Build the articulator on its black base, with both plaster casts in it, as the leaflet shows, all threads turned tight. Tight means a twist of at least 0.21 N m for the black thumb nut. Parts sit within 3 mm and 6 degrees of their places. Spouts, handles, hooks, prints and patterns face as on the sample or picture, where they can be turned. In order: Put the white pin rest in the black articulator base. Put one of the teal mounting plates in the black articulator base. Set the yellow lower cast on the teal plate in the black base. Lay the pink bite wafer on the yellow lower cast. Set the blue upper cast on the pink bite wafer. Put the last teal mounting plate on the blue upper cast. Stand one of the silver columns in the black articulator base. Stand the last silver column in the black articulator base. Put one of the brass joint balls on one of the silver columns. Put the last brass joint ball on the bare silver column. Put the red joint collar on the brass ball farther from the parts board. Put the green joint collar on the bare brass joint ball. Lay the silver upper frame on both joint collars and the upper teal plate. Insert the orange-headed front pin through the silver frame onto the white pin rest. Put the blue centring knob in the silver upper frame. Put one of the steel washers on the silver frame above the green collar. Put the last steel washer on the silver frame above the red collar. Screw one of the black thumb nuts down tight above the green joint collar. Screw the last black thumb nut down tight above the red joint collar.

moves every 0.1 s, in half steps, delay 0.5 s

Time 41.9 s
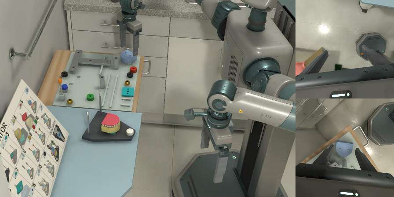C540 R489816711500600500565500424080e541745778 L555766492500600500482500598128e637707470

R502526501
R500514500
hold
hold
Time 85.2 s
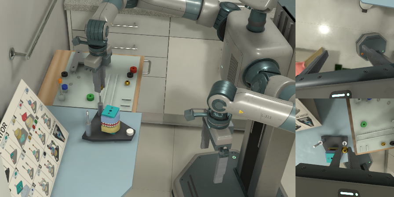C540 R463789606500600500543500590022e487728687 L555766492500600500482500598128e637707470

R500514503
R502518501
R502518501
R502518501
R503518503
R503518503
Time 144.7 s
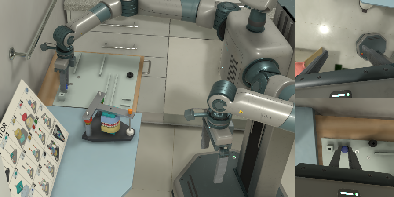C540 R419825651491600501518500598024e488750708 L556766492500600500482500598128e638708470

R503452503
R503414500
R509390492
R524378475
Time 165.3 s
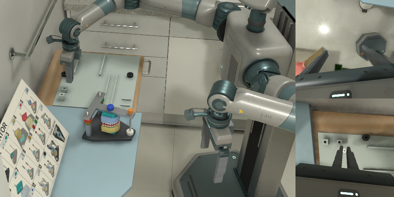C540 R426817654491600502518500598014e490744715 L556766492500600500482500598128e638708470

R542446373
R544448372
R544450372
R545454370499500502500
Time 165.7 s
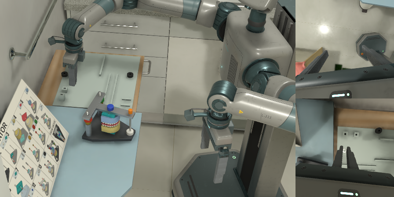C540 R432805633492600502518500598014e487738702 L555766492500600500482500598128e638708470

R545460373
R542470380
R537478395
R528494421
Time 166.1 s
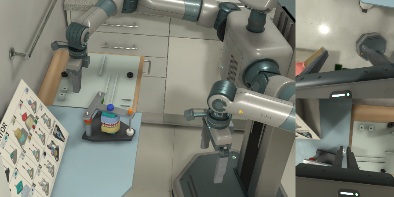C540 R439796611492600502518499598014e486733685 L556766492500600500482500598128e638708471

R520504449
R511508475
hold
hold
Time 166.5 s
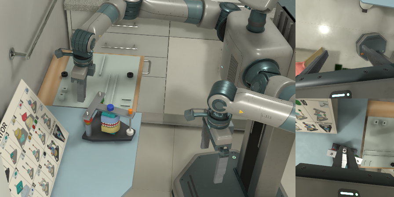C540 R447789589492600502518500598014e489729665 L556766492500600500482500598128e638707471

hold
hold
hold
hold
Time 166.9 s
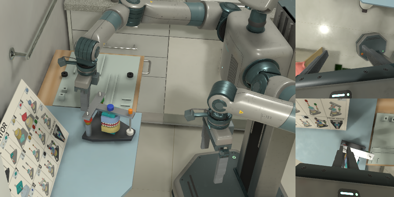C540 R451789578491600502518500598014e491729655 L556766492500600500482500598128e637707471

R502498504
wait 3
R505500504
R505502504
R505506504
R503510503
R503512503
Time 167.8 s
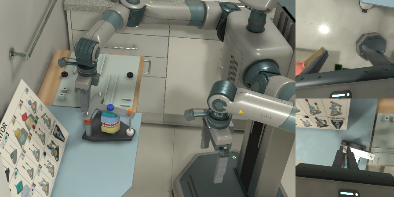C540 R451789578491600502518500598014e491729654 L556766492500600500482500598128e638707471

R503512503
hold
hold
hold
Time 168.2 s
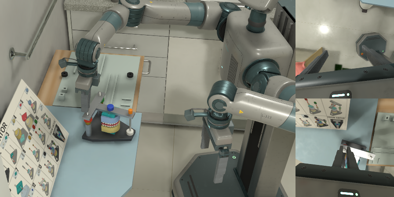C540 R451790578491600502518500598014e491730655 L556766492500600500482500598128e638707471

hold
R502508501
R502518501
R503522503
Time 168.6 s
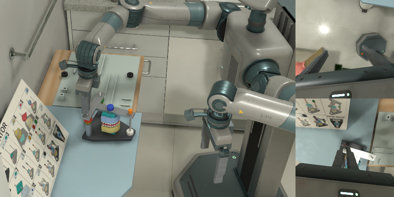C540 R451792578491600502518500598014e491731655 L556766492500600500482500598128e638707471

R503518503
R502510504
R502504504500500500511
hold
hold
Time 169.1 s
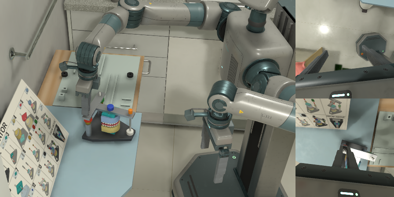C540 R451794578491600502518500598014e491731655 L556766492500600500482500598128e638707471

hold
R502500501
hold
hold
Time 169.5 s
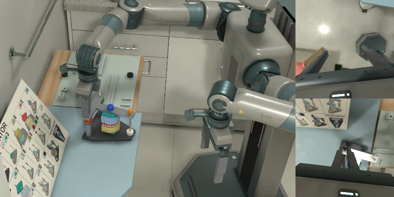C540 R451796578491600502518500598025e490733656 L556766492500600500482500598128e638707471

R503468505
R507438514
R519416545498500499500e501446543
R532424580
R543450613500500497500
R550478629
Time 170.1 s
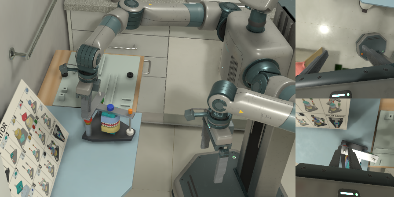C540 R451796578492600502518500598025e490733655 L556766492500600500482500598128e637707471

R553502635500500494500
R553516635500502494516
R555526633
R555534633
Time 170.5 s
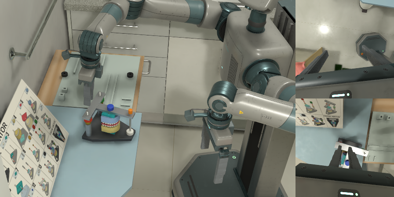C540 R454784586492600501518500598025e490726662 L556767492500600500482500598128e638707471

R553540632501500496500
R551544631500500494500
R550548629e528534624
R551552628500500494500e537530626
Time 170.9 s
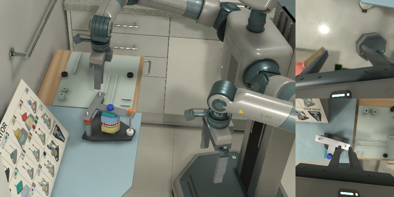C540 R463784608493600501518500598040e489724687 L555766492500600500482500598128e638707471

R553554626
R551558625501500496500
R550560624501502496500
R546564621501502496500
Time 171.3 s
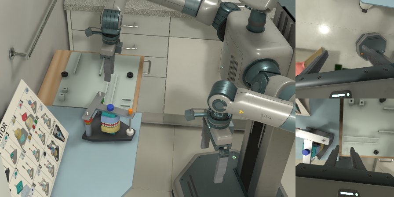C540 R471791630495600500518501598041e491728710 L556766492500600500482500598128e638708470

R549568618500500494500
R546572613
R542572599
R533568581500500497500e558532568
